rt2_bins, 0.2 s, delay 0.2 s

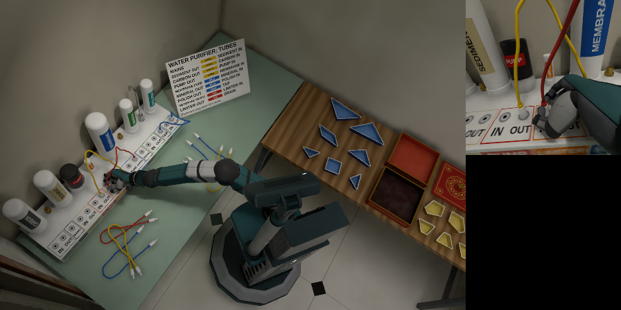R 421 672 60, -16 75 -64, 96 26 7, 1, tips 20 35 105, 18 58 108, 7 45 63. Base. Camera -260 534 1580, 38 -26 -89, -37 -92 11

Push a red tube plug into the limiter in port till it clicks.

0 128 128 128 128 128 128 248 128 120 132 126 137 132 128 128 128 128 128 128
